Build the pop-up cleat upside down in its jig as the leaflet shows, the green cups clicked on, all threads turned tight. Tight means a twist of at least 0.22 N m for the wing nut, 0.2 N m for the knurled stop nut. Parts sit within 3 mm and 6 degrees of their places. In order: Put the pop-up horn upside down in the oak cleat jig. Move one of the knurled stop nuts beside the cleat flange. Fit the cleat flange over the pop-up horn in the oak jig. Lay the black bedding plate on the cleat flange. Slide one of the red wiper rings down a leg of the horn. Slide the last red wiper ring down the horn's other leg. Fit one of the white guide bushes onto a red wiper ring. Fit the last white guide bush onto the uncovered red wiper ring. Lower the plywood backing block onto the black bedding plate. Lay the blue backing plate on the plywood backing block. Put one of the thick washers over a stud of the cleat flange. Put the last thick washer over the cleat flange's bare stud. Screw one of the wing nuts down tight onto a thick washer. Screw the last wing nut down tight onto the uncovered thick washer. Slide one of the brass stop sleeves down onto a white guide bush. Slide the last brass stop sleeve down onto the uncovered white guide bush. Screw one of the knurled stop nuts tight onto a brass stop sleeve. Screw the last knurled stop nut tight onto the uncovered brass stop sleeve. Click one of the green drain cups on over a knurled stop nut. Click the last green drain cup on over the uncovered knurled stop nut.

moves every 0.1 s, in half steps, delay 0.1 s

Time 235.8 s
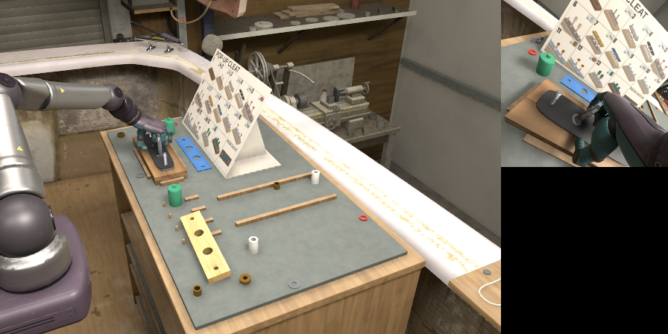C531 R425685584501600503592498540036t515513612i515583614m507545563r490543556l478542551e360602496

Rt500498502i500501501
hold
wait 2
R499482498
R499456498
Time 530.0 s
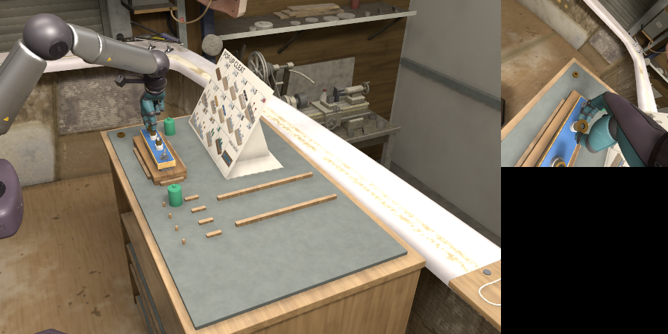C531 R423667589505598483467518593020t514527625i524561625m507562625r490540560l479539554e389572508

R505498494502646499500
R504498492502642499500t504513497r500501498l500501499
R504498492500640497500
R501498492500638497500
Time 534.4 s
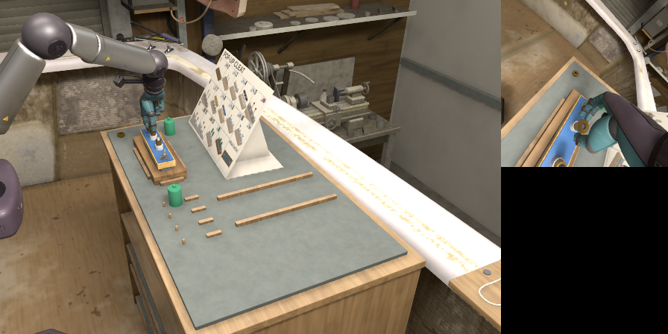C531 R423667589510598484450519584029t515524625i524568626m506569626r490541566l479539559e390573508

R498498491501344504500
R498500491500344503500
R500498490500356503500
R498498491498378501500
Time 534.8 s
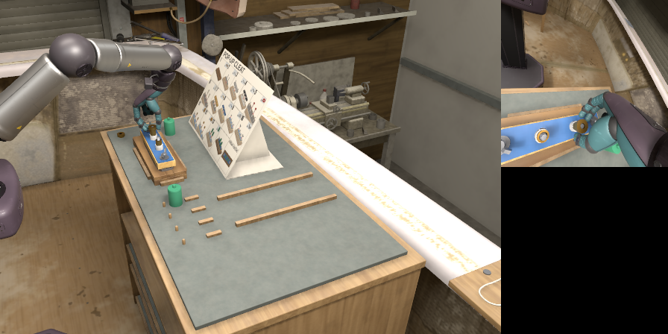C531 R423667589518598497403518518029t515524625i524568626m506569626r490541566l479539559e399586514

R500498493498410501500
R498500494498446501500
hold
hold
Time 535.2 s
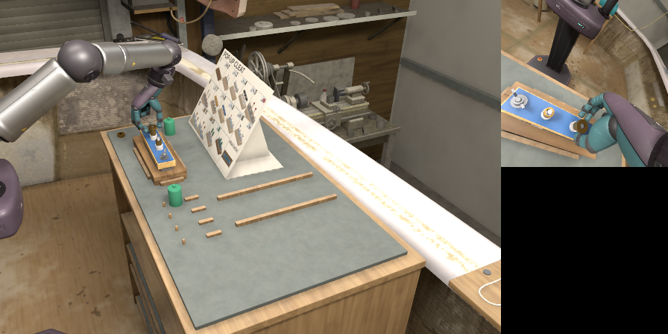C531 R423667588517598506406518471029t515524625i524568626m506569626r490540566l479539559e400591521

hold
R500498497
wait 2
Rt500507500i500494500m500494500
R498496497500502500500
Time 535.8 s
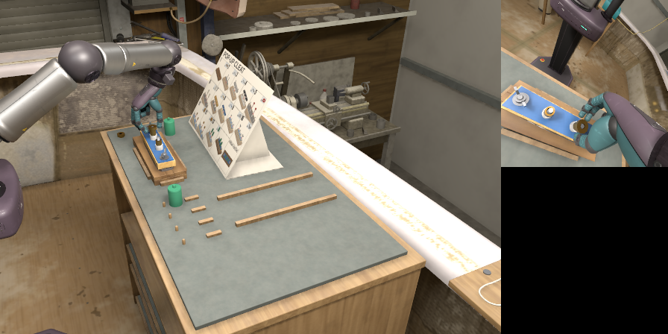C531 R423667588516599506406517469030t515524625i524568626m506569626r490540566l479539559e400592521

Rt500502500i500494500m500494500
R498498497500504500500t500500499i500498500m500494500
R499498498500512500500t501514496i499494498m500495498r500500499
R499498498500524500500t502526492i499490497m500492496r500500497l500500498
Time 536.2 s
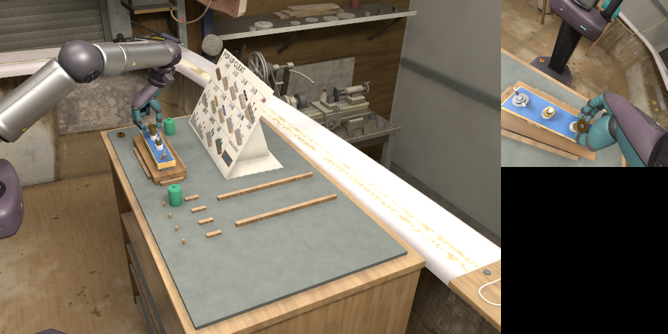C531 R423667588516599505406517470022t515526625i524563626m506564626r490540566l479539559e400592521

R499498498500546500500t503534487i498487495m500488493
R499498498500566500500t503531488i498486495r500500497l501500497
R498498501500590500500m499486493r500500497
R498496501502608499500t503523493i498490497m499489496l501501498
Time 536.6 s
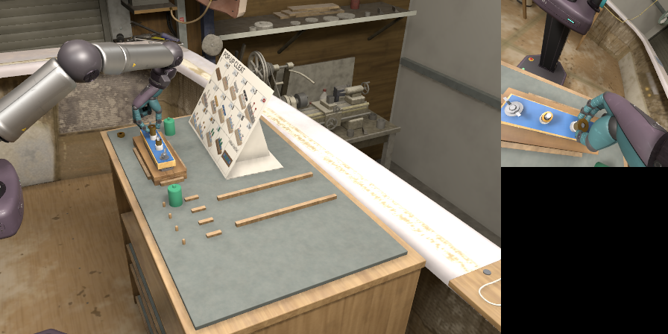C531 R423667588517599502402517489018t515530624i524562625m507564625r490540563l479539557e401591519

R500496503502618499500t504521493i498491497r500500497l500500498
R500498503502624499500t504522493l500500498
R501498502500624500500r500501497l500500498
R501498502500626500500
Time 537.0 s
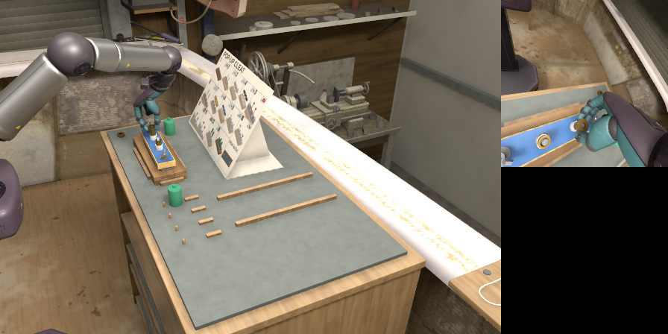C531 R423667588516598493410518539018t515529625i524562625m506564625r490540560l479540554e398584511

R503498500500626500500r500501497l500501498
R504498499502626499500
R503498498502628499500t504524492i498490497m499489495r500501498l500501499
R503498498502630499500t504527490i498489496m499487494l500501499
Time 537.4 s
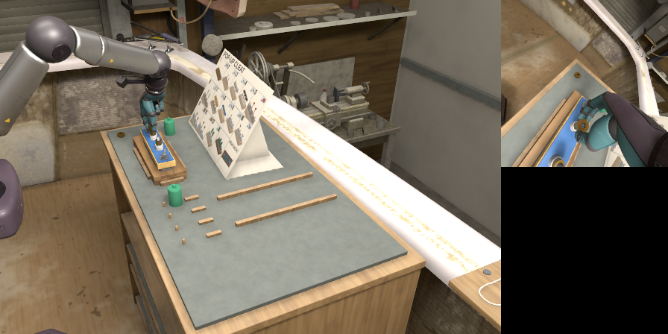C531 R423667589506598483462518591018t515529625i524562625m506563625r490541557l478540552e390573507

R505498496502626499500t505529489i497487495m499486494r500502499
R503498498502618499500t505530488
R504496495502610499500
R502496496500602500500m500486494
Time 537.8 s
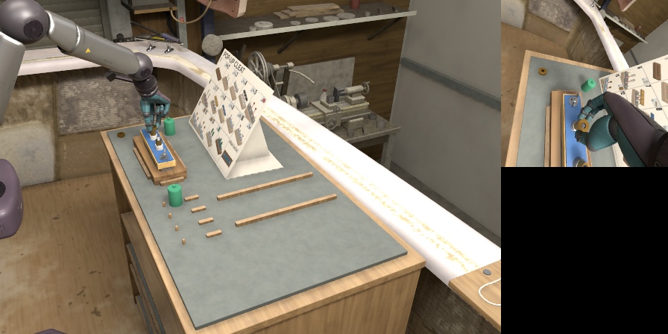C531 R424667589496598483520518596017t515530625i524561625m506563625r490543556l478541551e376565511

R502496496500596500500t503526491i498488496m500487495
R502496496499588498500t502522493i499490497m500489496
R501496494499580498500t503525491i498489496m500487495
R501496494499572498500t503523492i498490496m500488495
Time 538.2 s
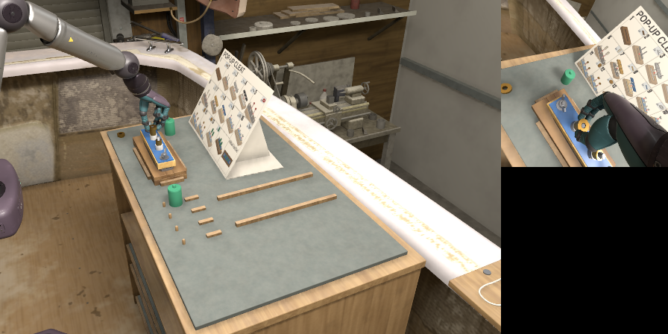C531 R424667589487598488572518567018t516530625i524562625m506564625r490543556l478541551e363562521

R501498494500564500500t503525491i498488496m499487494e443512554
R501496494500552500500t503528489i498487495m499485493
R499496496500536500500t504529488
Rm499484493
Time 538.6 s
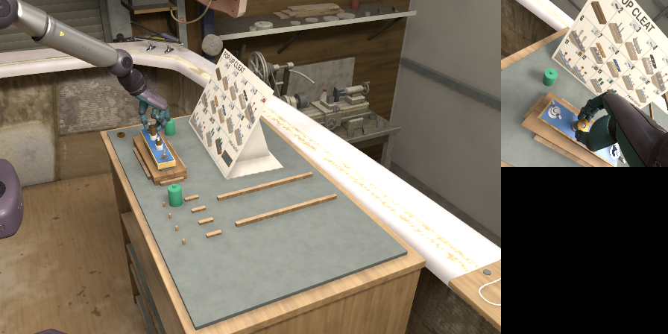C531 R424667589484598494591517538017t515530624i524561625m507564625r490543556l478541551e353563529

Rt505529489
hold
hold
hold
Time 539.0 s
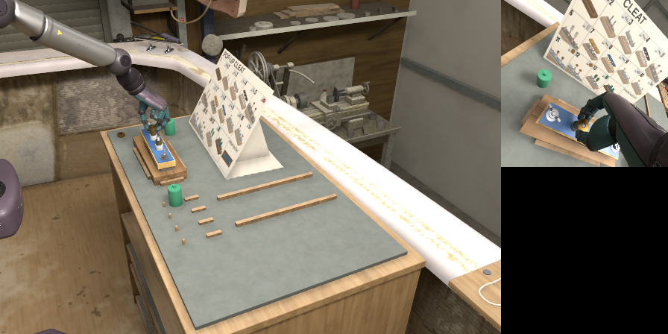C531 R424667589484599495594517530017t515530624i524561625m507564625r490543556l478541551e351563531

R499498496500512500500
R501498494498526501500
R501498494498542501500
R501498494498550501500
R501496494500550500500
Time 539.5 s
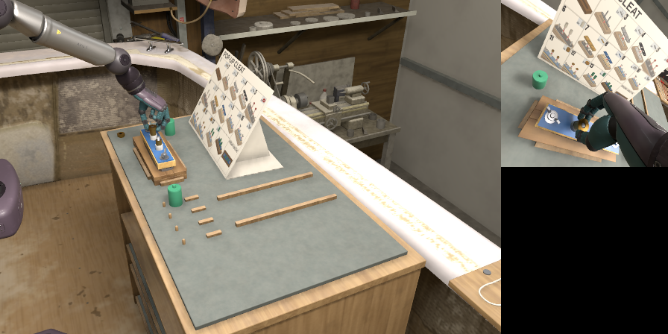C531 R424667589483599497596517520017t515530624i524561625m507564625r490543556l478541551e349564533

R501496494500546500500t506529489
R501496494500532500500
hold
hold
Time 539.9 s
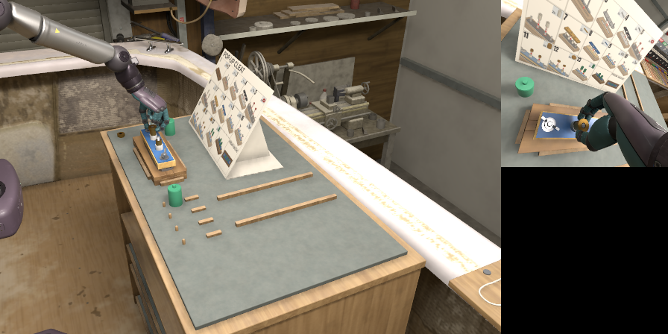C531 R424667589483599500599517498017t514530625i524561625m507564625r490543556l478541551e346567538

Rt508529488i497488496
hold
hold
R498498494500512500500
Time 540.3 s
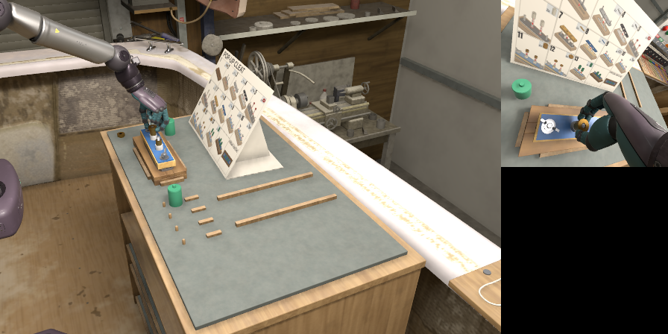C531 R424667589483599501598517493017t515530625i524561625m507564625r490543556l478541551e345567539

R500498493501522502500
R500498493501534502500
R500498493500540503500
R500498493498542501500
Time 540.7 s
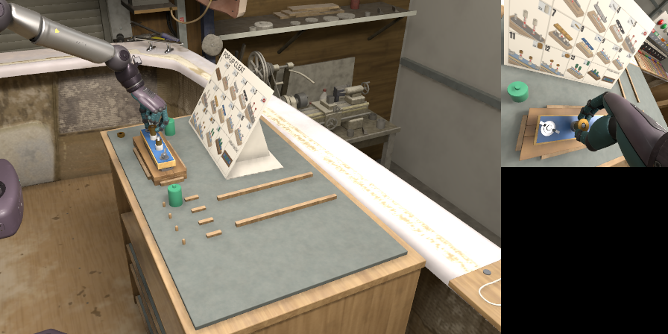C531 R424667589483599503597517485017t516531624i524561625m507564625r490543556l478541551e344568540

R500498493498538501500
R500498493500528500500
hold
Rm498483492
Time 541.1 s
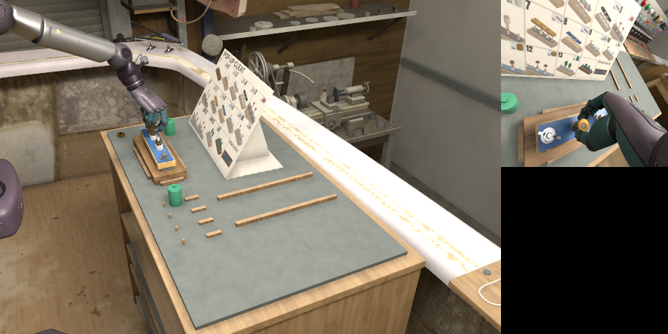C531 R424667589484599506593517467017t516530624i524560625m507564625r490543556l478541551e343571544

hold
hold
R498498491500518503500
R498498491500532503500
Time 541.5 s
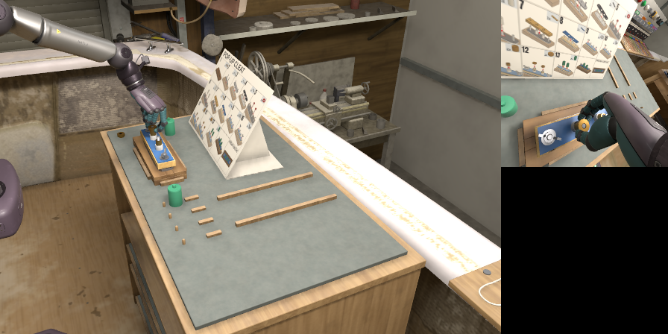C531 R424667589485599507591517463017t515530624i524560625m506564625r490543556l478541551e343571544

R498498491500546503500
R497498492498548501500
R497498492498538501500
hold
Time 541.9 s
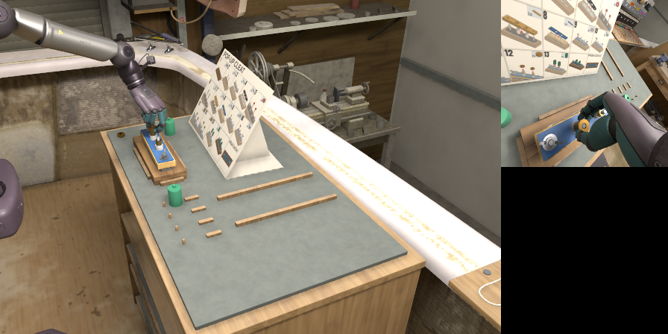C531 R424667589486599510583517447017t515530624i524560625m506565625r490543556l478541551e343574547

hold
Rt509529489i498490497m499482492
hold
R497498492
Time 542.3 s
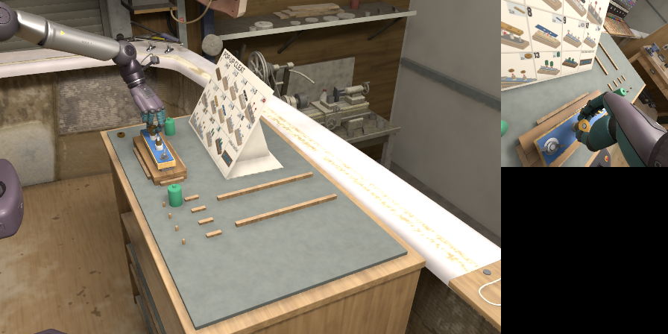C531 R425667589487599511578517439017t514530624i524559625m506565625r490543556l478541551e342576549

Rt508523492i499493497m499486494
Rt503508498i500498499m500495498
Rt500499500i500501500m500501500
Rt500497500i499503500m500503500
Rt500496500i499505500m500505500
Rt501492500i500510500m500508500r500498504l500499504
Rt501494500i499510500m500503500l500499503
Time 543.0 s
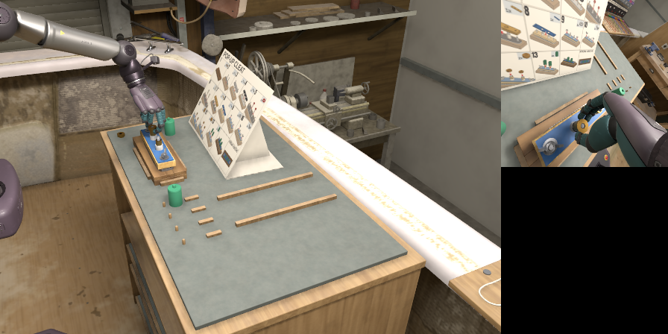C531 R424667588487599510577517439025t514526625i524564625m506568625r490543556l478541551e343576549

Rt501498500i500506500r500498506l501498505
Ri500501500l500500503
R498498497500494500500i500499500r500500504l500500503
R496498495500486500500r500500502l500500502
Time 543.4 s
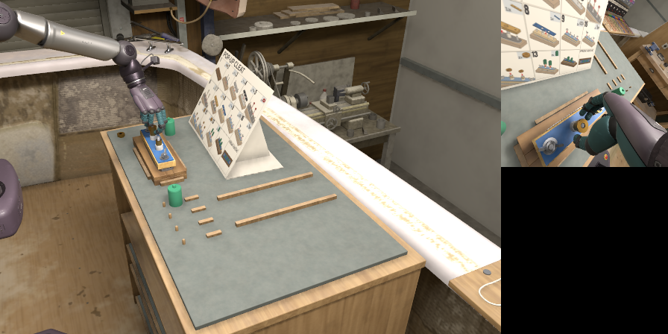C531 R424667588487599510577517439035t515522625i524573625m506572625r490541562l478540556e343576549

R498496497500476500500r500500502
R498490497501468502500r500500502l501500501
R500466497501474502500l501500501
R496444501500480500500r500499501
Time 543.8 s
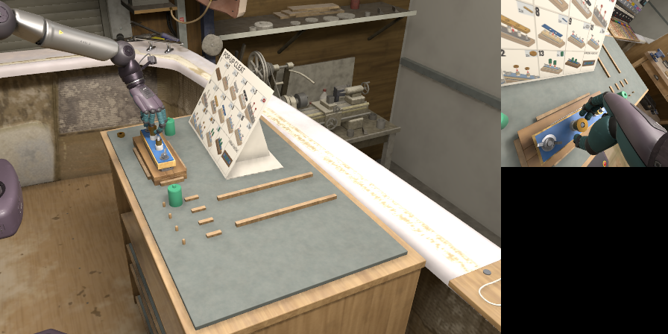C531 R424667588485599509583517447035t515522625i523572625m506571625r490541565l478540558e343574547

R474442522499478496500l500499501
R446462548498466491500
R416500575496452488500
R397536593496440485500
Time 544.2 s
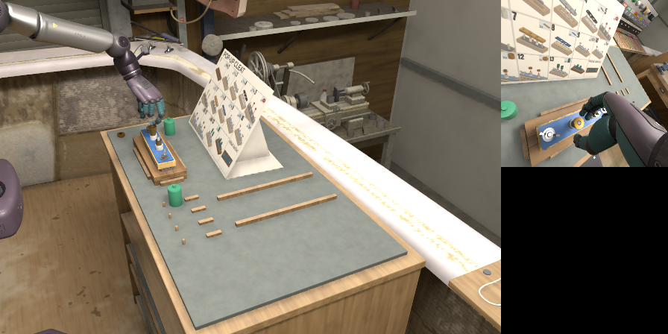C531 R421660591485599507590516459035t515522625i523572625m506571625r490540566l479539559e340570543

R385558603496434485500
R381570605498430484500
R381570605501430484500
R388570598502434486500
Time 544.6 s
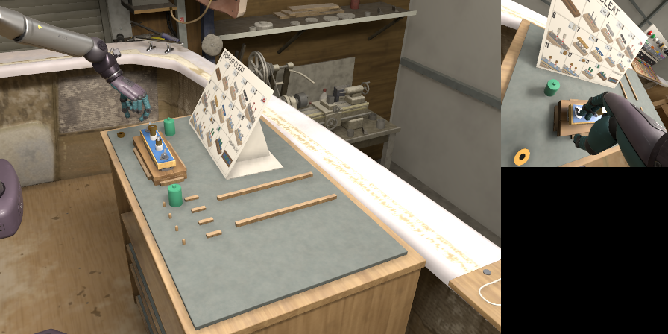C531 R407665605491600501599509486035t515522625i523572625m506571625r490540566l479539559e331572545

R412568575502448489500
R438562551502466493500
R468544524502482496500
R484524509
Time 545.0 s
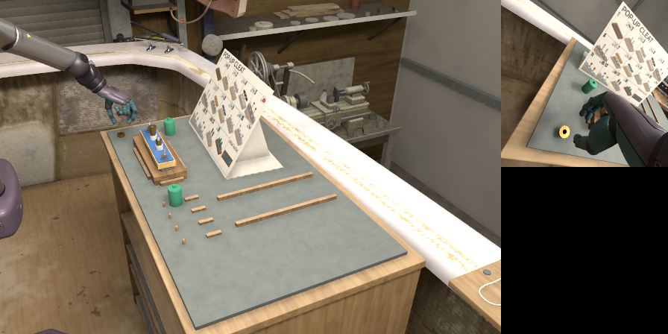C531 R391678620499600499598501521035t515522625i523572625m506571625r490540566l479539559e324577550

hold
hold
hold
R498514497
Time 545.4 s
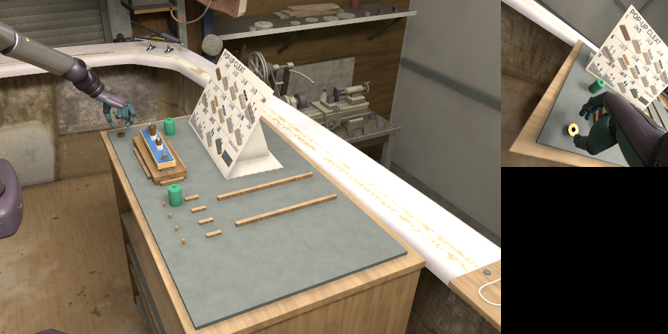C531 R389681622500600500597500525035t515522625i523572625m506571625r490540566l479539559e323578551

R495530496
R494544495
R495546496
R496538495
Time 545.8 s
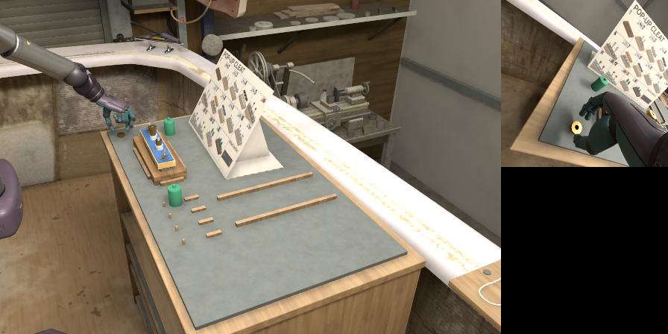C531 R388685622500600500597500525035t515522625i523572625m506571625r490540566l479539559e322580553

R498528497
R498516497
hold
hold
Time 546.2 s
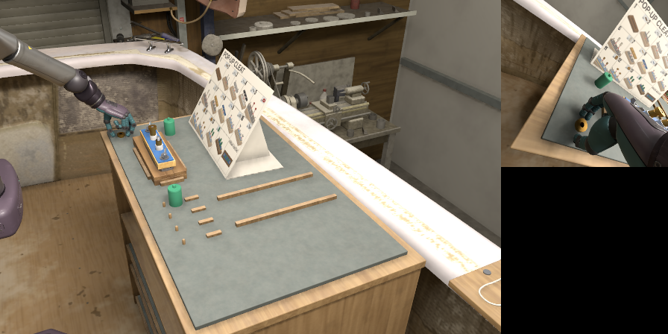C531 R388690622500600500597500525035t515522625i523572625m506571625r490540566l479539559e322583555

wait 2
Rt500506500i500495500m500495500
hold
Rt500506500i500495500m500495500
Rt500506500i500495500m500495500
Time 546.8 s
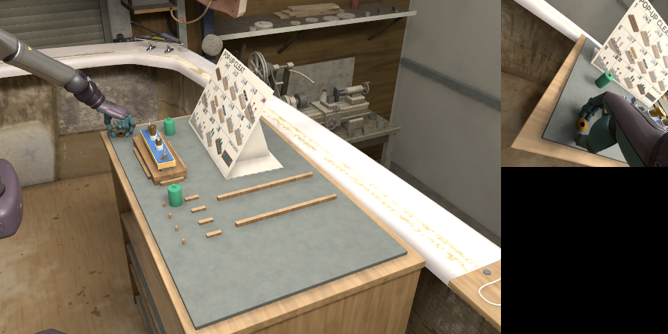C531 R388690622500600500597500525029t515525625i524569625m506569625r490540566l479539559e322583555

Rt500505500i500495500m500495500
Rt500501500i500499500m500497500
Rt501506498i500498499m500498499
Rt501511497i499496499m500497498r500501498l500501498
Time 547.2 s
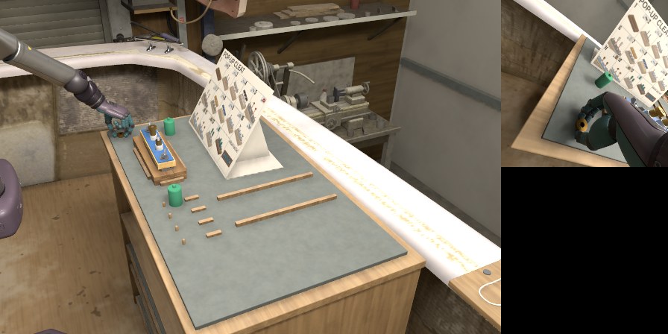C531 R388690622500600500597500525021t515528625i524565626m506564626r490540566l479539559e322583555

Rt501514496i499495498m500495497r500500497l501500497
Ri499494498r500500497l501501497
R500492497i499493498m499494498r500500497l501501497
R500478497t500508498i500495499m499496499r500500497
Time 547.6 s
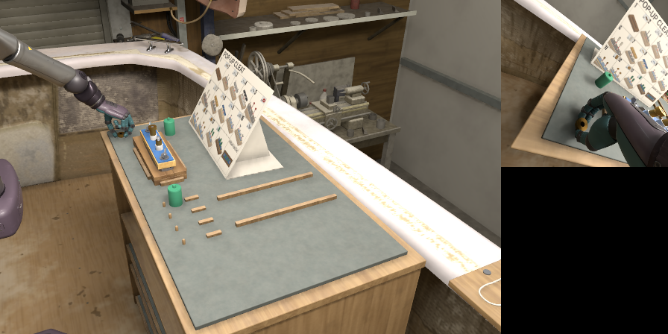C531 R388690622500600500597500525019t515530624i524565625m507564625r491540563l479539557e322583555

R500454497m500496499r500500497l500500498
R500426497r500500497l500500498
R504406492502492499500i499495499l500500498
R514392482502482499500
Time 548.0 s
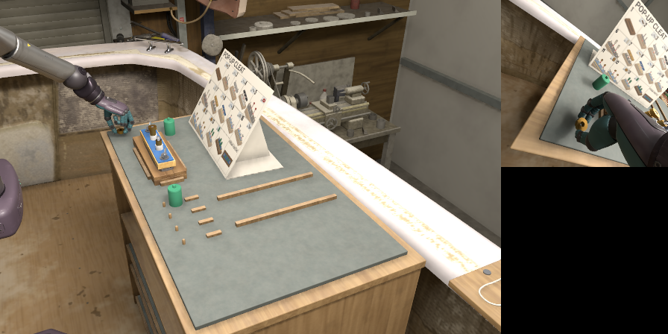C531 R388685622500600500597500525019t515530624i524565625m506564625r491540560l479540554e322580553

R531398462500464500500r499501498l500501499
R550414443500446500500
R563438431500432500500
R568456424500426500500r500502499l500501499
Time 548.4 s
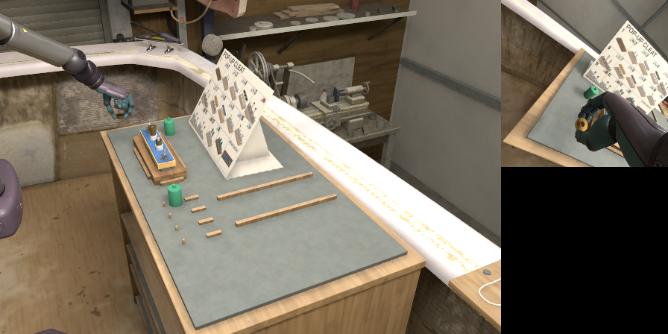C531 R392670617500600500592500539019t515530625i524565626m507564625r490541557l479541552e328569542

R565468427500426500500e621448398
R560474433502432499500t501510497i499494498m500495498e615464403
R555478437502438499500t501511497e608478407
R553480441502440499500t501512497i499493498m499494498e605488410
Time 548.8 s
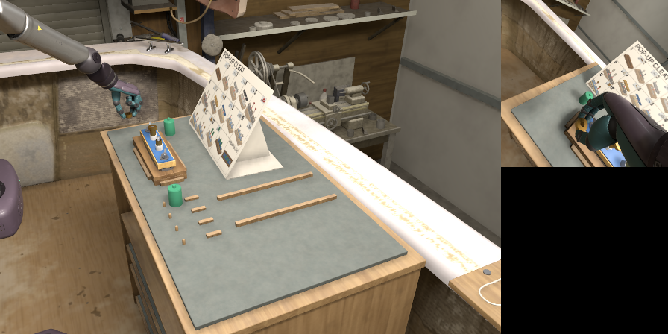C531 R402664606499600499570501571019t515530624i524565625m507564625r490542556l478542551e346559526

R555480440502440499500r500501499e603496411
R555478440502440499500e596502414
R560478436502436499500m500495498e596510414
R563476431502430499500e596520414
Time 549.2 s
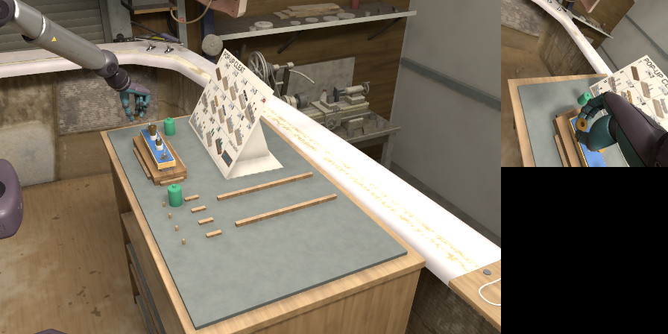C531 R409662598499600499548501588019t515530624i524564625m506563625r490543556l478542551e361558512

R568476424502424499500
R572474419503420500500
R575474417501418502500
R575476417501418502500
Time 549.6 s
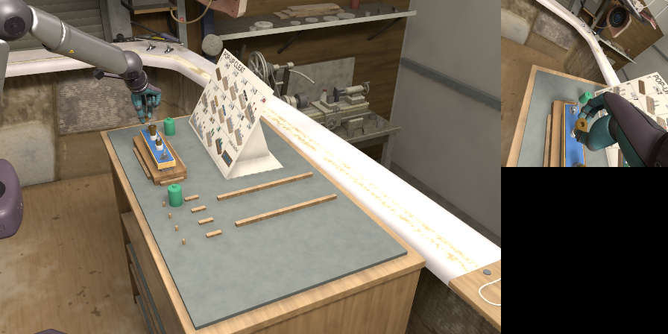C531 R420659586500600499507501600019t515530625i524564625m506563625r490543556l478542551e376561499

R567490426500428500500
R552508442500444500500
R531516462500462500500
R516516478
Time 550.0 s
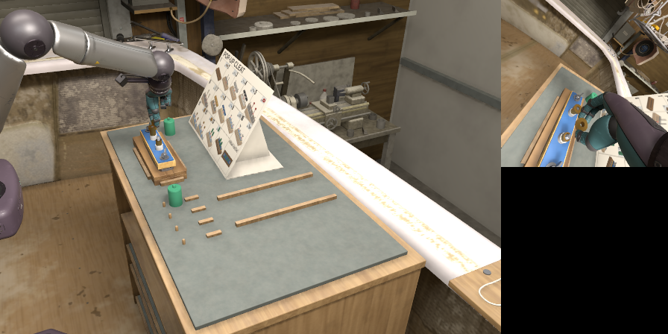C531 R431656575500600500467500594019t515530625i524564625m506563625r490543556l478542551e388569492

hold
hold
hold
hold
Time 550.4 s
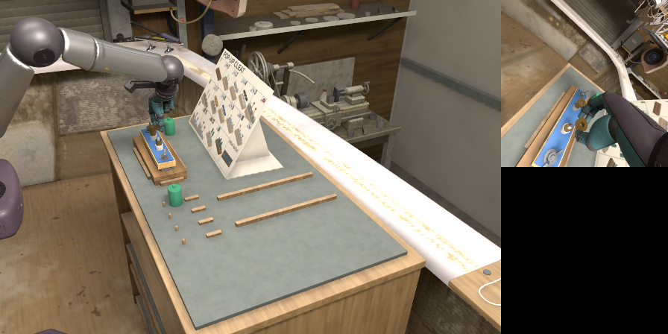C531 R433658572500600500459500591019t515530625i524564625m506563625r490543556l478542551e391571491

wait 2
R492508496499500498500
R486520495
R486528495
R492530496
R495528496
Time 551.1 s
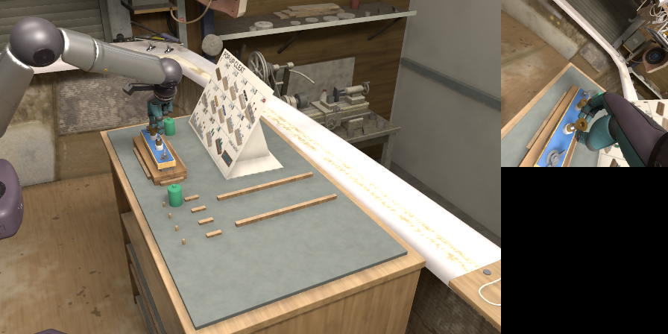C531 R432661572501600499459501591019t515530625i524564625m506563625r490543556l478542551e391571491

R498524497
R499516498
hold
hold
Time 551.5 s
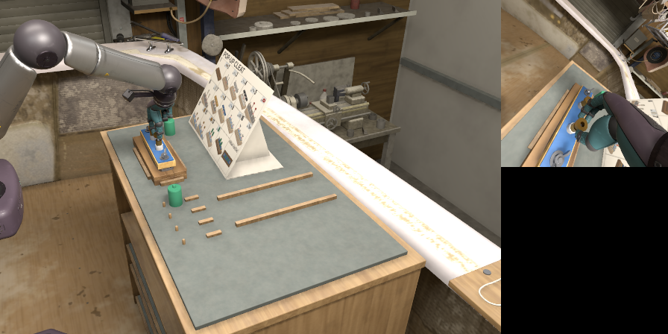C531 R431665572501600499459501591019t515530625i524564625m506563625r490543556l478542551e393573491

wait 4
R497500500
hold
hold
R497498500500512500500
R496498501500526500500
R496498501500552500500
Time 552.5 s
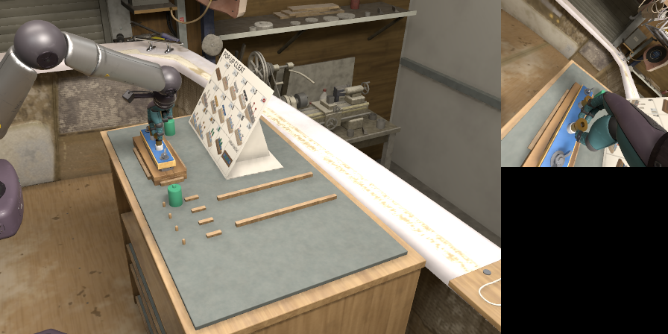C531 R431666572500600499461501592019t515529625i524564625m506563625r490543556l478542551e393573491

R496498501500578500500
R496498501500604500500
R496500501500620500500
R497500500499620498500
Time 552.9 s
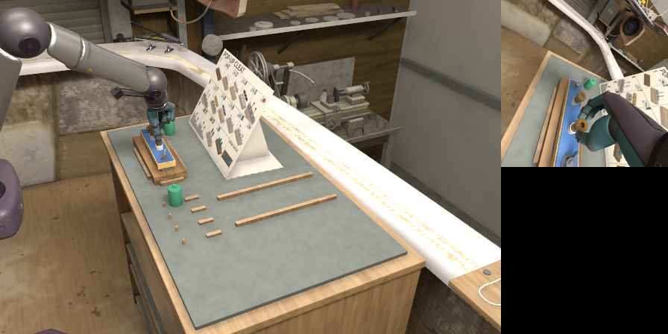C531 R431666572500600498502502600019t513529625i524563625m506563625r490543556l478542551e385567491

R497500500499612498500
R497500500500602497500
R497498500502592499500e401476588
R497498500502584499500t504514496i499495499m500496499e405488590
